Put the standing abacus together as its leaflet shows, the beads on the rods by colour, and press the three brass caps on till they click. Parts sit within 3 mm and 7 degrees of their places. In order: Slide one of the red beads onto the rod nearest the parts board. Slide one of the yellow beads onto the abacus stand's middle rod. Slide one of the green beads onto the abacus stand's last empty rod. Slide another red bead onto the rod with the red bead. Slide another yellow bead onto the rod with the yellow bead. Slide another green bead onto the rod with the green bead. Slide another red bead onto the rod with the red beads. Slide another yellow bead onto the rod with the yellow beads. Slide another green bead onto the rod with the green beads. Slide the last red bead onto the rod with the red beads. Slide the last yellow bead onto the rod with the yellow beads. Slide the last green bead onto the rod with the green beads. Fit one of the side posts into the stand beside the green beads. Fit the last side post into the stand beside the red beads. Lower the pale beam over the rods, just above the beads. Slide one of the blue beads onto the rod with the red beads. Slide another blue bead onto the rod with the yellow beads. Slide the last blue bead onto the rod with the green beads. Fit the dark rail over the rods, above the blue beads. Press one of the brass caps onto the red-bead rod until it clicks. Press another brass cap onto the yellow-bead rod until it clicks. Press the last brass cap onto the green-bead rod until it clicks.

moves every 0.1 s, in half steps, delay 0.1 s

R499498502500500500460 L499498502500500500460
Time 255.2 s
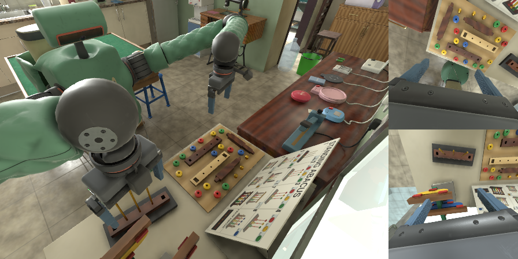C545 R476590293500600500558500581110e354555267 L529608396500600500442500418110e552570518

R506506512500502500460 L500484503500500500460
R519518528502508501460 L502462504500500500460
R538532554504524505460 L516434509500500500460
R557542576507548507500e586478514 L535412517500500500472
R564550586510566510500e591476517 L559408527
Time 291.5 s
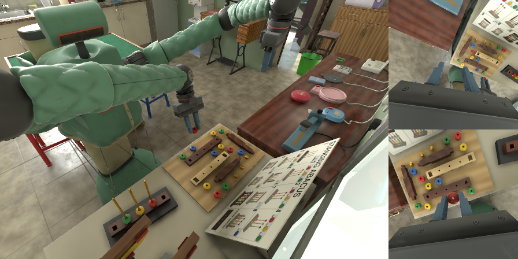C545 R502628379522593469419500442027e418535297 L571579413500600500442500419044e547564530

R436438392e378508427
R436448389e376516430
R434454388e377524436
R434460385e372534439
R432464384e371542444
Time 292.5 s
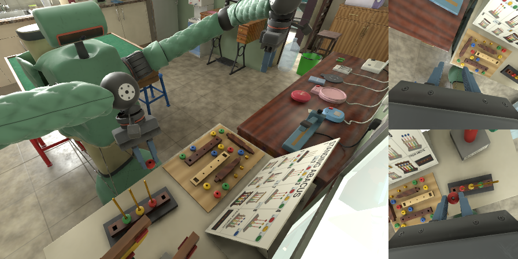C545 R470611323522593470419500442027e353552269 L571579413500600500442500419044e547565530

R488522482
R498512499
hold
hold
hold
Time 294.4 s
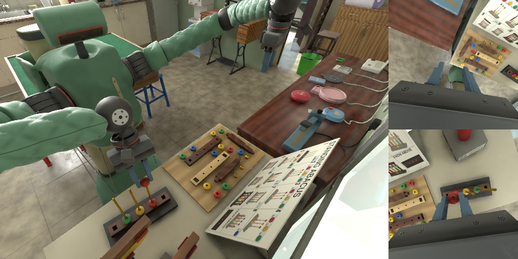C545 R468625320522593469419500442027e354559266 L571579413500600500442500419044e547565530

R497594500e529538483
R497596500e531542483
R497586500e530538485
R497564500e525530488
R497542500e520522492
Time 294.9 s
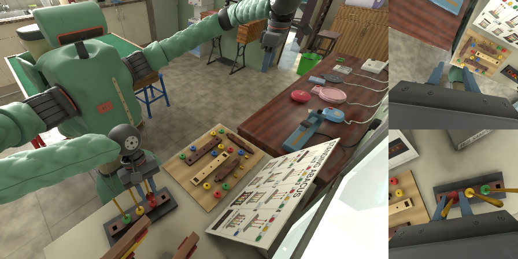C545 R468646320522593469419500442027e358566263 L571579413500600500442500419044e547564530

R497520500e512512496
hold
hold
hold
R497496500502500501511
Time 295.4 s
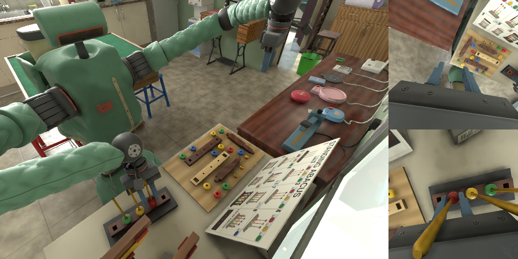C545 R468652320522592469419500442027e360568262 L571579413500600500442500419044e547565530

hold
R497496500500500500500
hold
R500494500
R500472500
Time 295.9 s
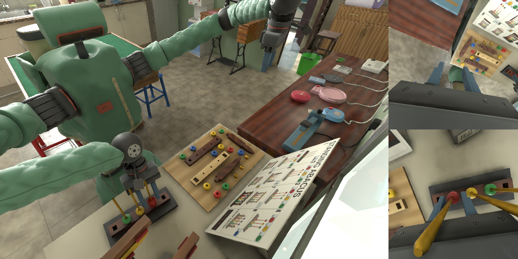C545 R468652320522593469419500442038e360568262 L571579413500600500442500419044e547565530

R497444500
R497408500e482466512
R497378500e477452518
R499368502e479452520
R500372503e485458519
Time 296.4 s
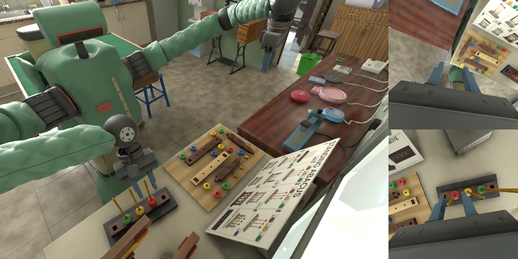C545 R468632320522593469419500442038e355562264 L571579413500600500442500419044e547564530

R514400508e506460516
R534432514
R569472526
R602502539
R614530546e645478526
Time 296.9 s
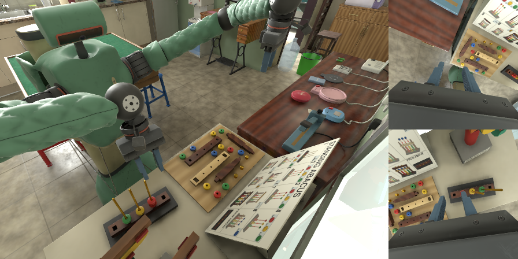C545 R478614324522593470419500442038e360551269 L571579413500600500442500419044e547565530

R615548549e646488529
R607564546e641506528
R599574540e633522527
R586590534e622536522
R573602529e611548519
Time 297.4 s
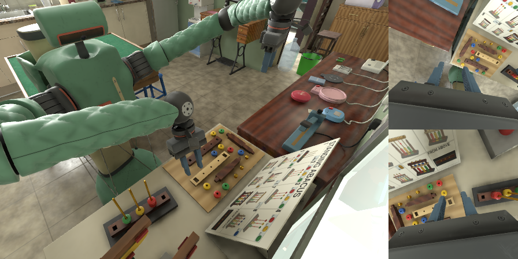C545 R507630335521593469419499442038e394548277 L571579413500600500442500419044e547564530

R549600520e588552510
R526590511e563550505
R509568504
R500542500
R497518500
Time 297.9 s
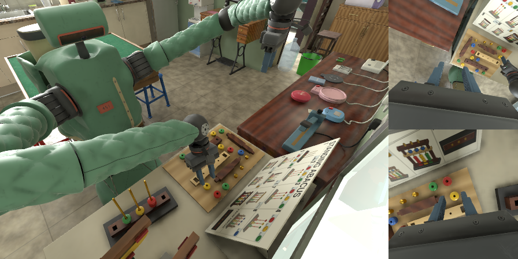C545 R517652339521593469419500442038e413558279 L571579413500600500442500419044e547564530

hold
hold
R498498499
hold
hold
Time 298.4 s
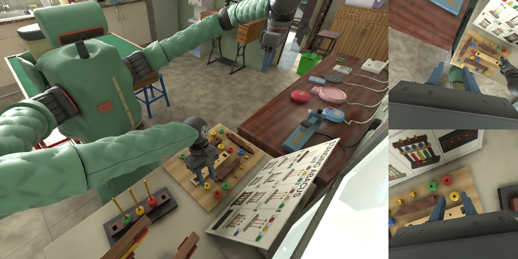C545 R517654339522593469419500442038e414559279 L571579413500600500442500419044e547564530

hold
R497498498
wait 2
R497496500
hold
R497504500500500500504
R496520502
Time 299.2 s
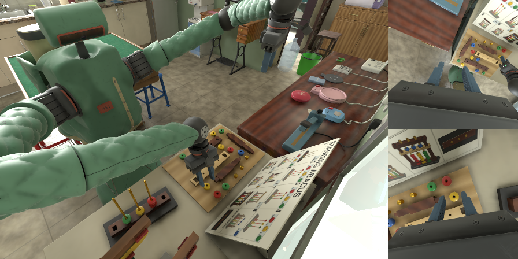C545 R517654339522593469419500442038e413560279 L571579413500600500442500419044e547564530

R498532503
R498532503
R497526500
R497524500e516516501
R497518500
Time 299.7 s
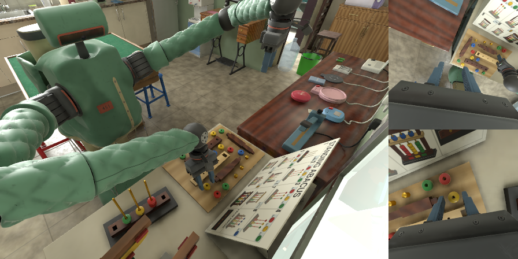C545 R517662339522593469419500442042e416564278 L571579413500600500442500419044e547564530

hold
R497500498
hold
hold
R497496500500500500460
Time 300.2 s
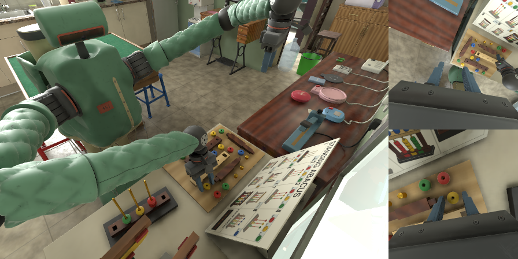C545 R517663339522593469419500442042e417564278 L571579413500600500442500419044e547564530

hold
hold
R498498499
hold
hold
hold
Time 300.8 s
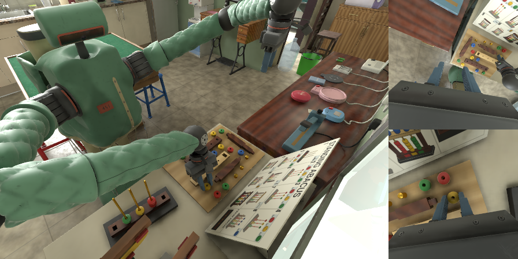C545 R517663339522593469419500442027e417564279 L571579413500600500442500419044e547564530

hold
R497494500
R497488500
R497472500
R497452500
R491424496
R480398491e461458500
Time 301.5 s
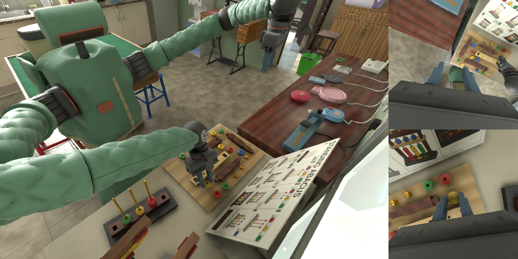C545 R516654339522593469419500442027e413560278 L571579413500600500442500419044e547564530

R461386482e440452495
R443388477e425458489
R429396470e412470483
R419406463e403478478
R411416460e397486477
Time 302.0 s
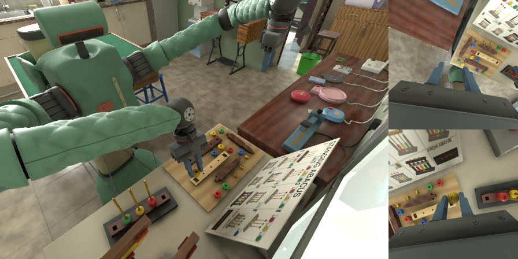C545 R502628332522593469419500442027e391549275 L571579413500600500442500419044e547564530

R405428458e392496476
R399438456e387506477
R393444454e380516477
R391454453e378526478
R391466450e380538480
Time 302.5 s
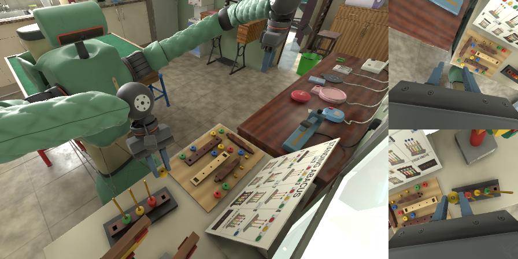C545 R479613322522593469419500442027e365549270 L571579413500600500442500419044e547565530

R397484452e388546483
R417504462e414546486
R447518478
R475524490
R492520497
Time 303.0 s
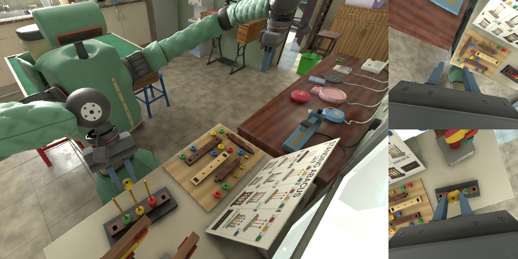C545 R459613313522593469419500442027e338560266 L571579413500600500442500419044e547565530

R499508502
hold
hold
hold
hold
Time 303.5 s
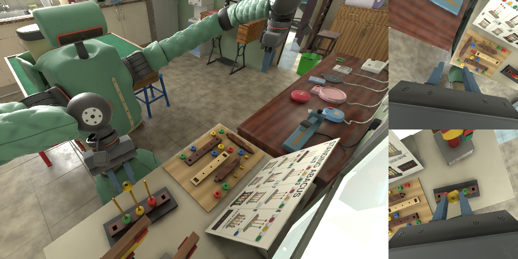C545 R459615313522593469419500442027e338561266 L571579413500600500442500419044e547565530

hold
R500498503
hold
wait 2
R499510502
R499522502
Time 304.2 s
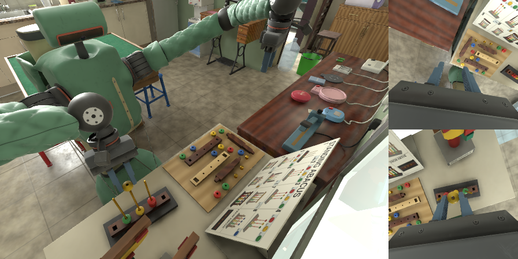C545 R459615313522593469419500442027e338560266 L571579413500600500442500419044e547565530

R497528500
R497528500
R498546503e511512491
R499566502
R499584502
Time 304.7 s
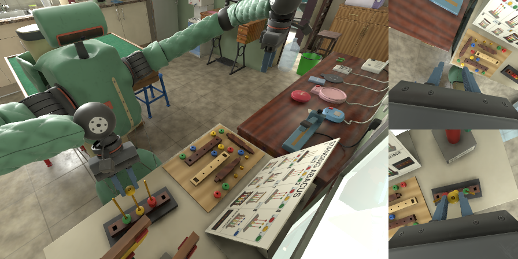C545 R459625313521593469419500442027e340564264 L571579413500600500442500419044e547564530

R499594502e524538483
R499596502e526536484
R499588502e525532486
R499566502e522526489
R497542500
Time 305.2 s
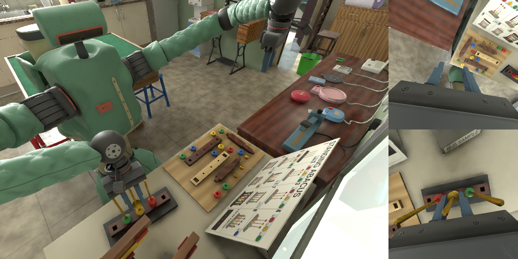C545 R459646313521593469419500442027e344571261 L571579413500600500442500419044e547564530

R499518502
R499504502
hold
hold
R497498500500500500510
hold
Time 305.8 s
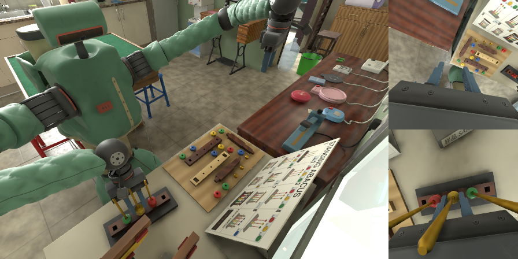C545 R459652313522593469419500442027e346573261 L571579413500600500442500419044e547564530

hold
hold
R499482502
R499458502
R499424502e489472509
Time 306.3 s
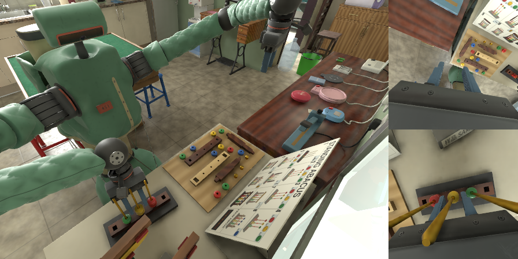C545 R459650313521593469419500442037e345573261 L571579413500600500442500419044e547565530

R497392500e484460516
R499372502e483454517
R499368502e486456517
R503390510e501458516
R512416525e524456514
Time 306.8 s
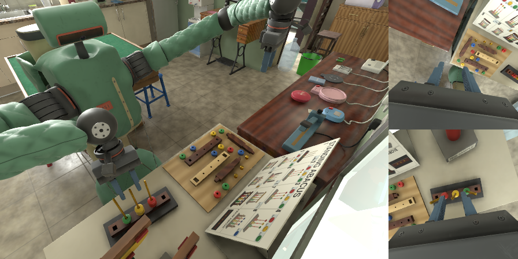C545 R459620314522593469419500442037e339562265 L571579413500600500442500419044e547565530

R528454554e563450515
R547482586e603436521
R557506611e633434527
R563520620e648442533
R560532617e652456538
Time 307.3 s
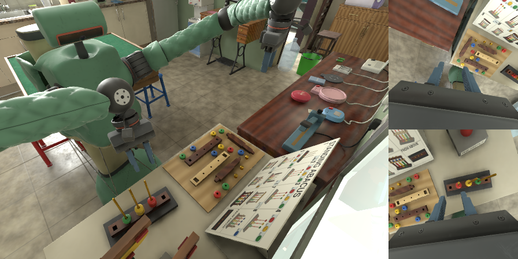C545 R471616336521593469419499442037e364546272 L571579413500600500442500419044e547565530

R557544613e656466543
R557554611e657476548
R553564605e653492551
R551576602e651508552
R546588588e644524549
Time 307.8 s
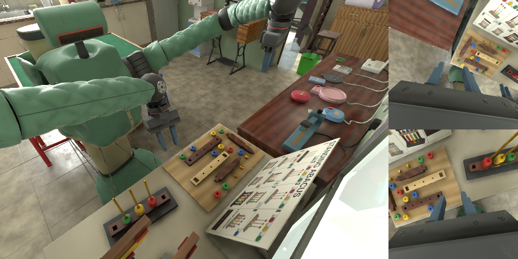C545 R486631363521593469419499442037e402539285 L571579413500600500442500419044e547565530

R536594571e626536539
R521592547e599544525
R510576524e567544513
R501554508
R499530502
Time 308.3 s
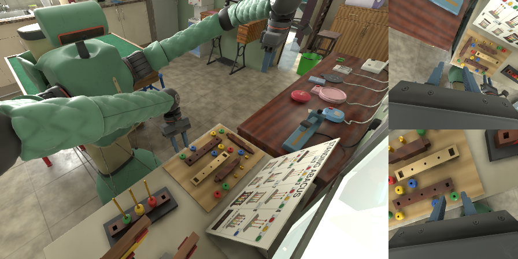C545 R492651375521593469419499442037e423545292 L571579413500600500442500419044e547564530

hold
hold
hold
hold
hold
hold
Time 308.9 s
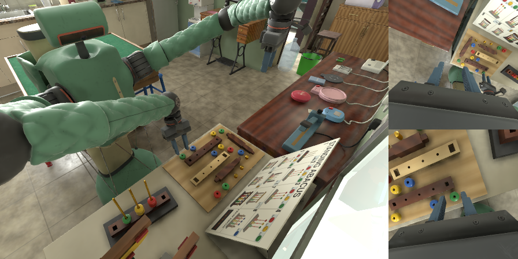C545 R492654375521593469419500442037e425548292 L571579413500600500442500419044e547564530

R495498497
hold
hold
hold
R498512503500500500504
R498526503
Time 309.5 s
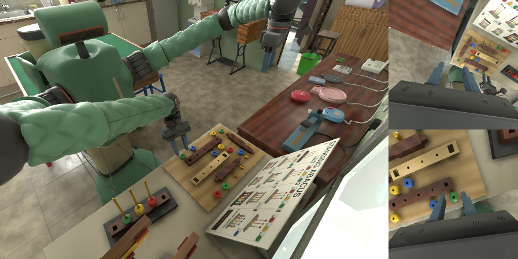C545 R492654374522593469419500442037e425548292 L571579413500600500442500419044e547564530

R498532503
R497528500
R497524500
R497522500e516516501
R497514500
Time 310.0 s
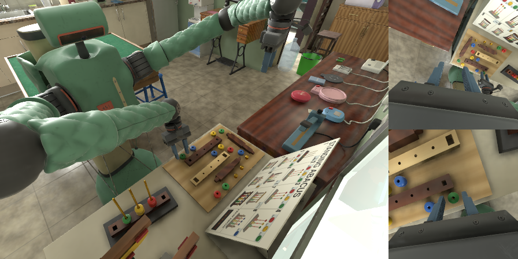C545 R492663375521593469419499442041e429553292 L571579413500600500442500419044e547564530

hold
hold
hold
R498498499501500498460
hold
hold
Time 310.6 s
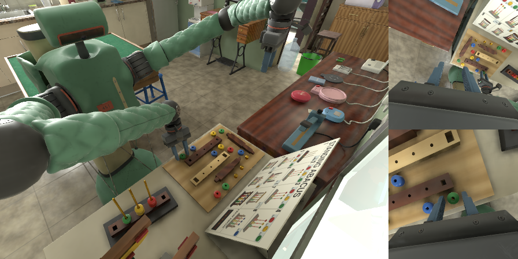C545 R492663375522593470419500442041e430553292 L571579413500600500442500419044e547564530

R497496500
hold
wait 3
R497494500
R497490500
R497472500
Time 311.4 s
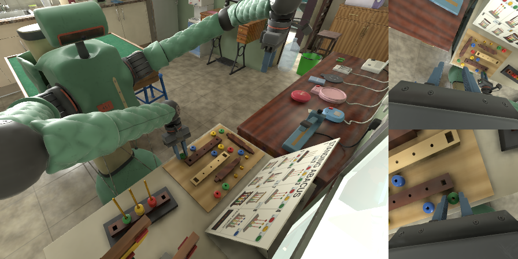C545 R492663375522593470419500442027e429553292 L571579413500600500442500419044e547564530

R497450500
R491422491e461464497
R483400476
R473388459
R461394441
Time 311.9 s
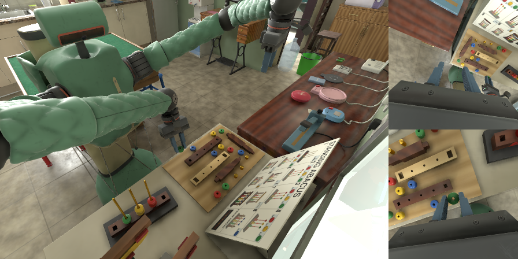C545 R490646372522593470419500442027e420545291 L571579413500600500442500419044e547564530

R454406426e383480457
R449414416e373488455
R446426413e374504456
R440432407e368520454
R440442404e371530458
